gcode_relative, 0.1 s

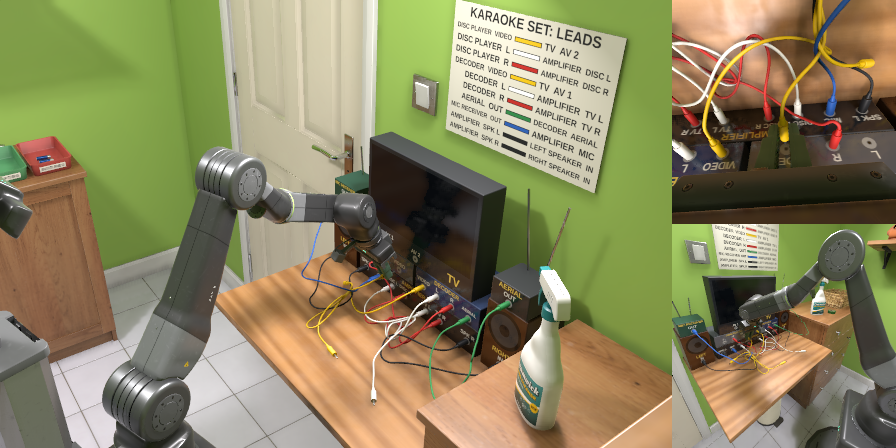R 725 -48 903, 40 -10 -91, 25 97 0, 11. Base. Camera -393 -850 1822, 66 57 -49, 65 -76 -1

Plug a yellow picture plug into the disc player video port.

G91 G1 X2.4 Y-0.6 Z0.3 A0.0 B0.0 C0.0 S0.0
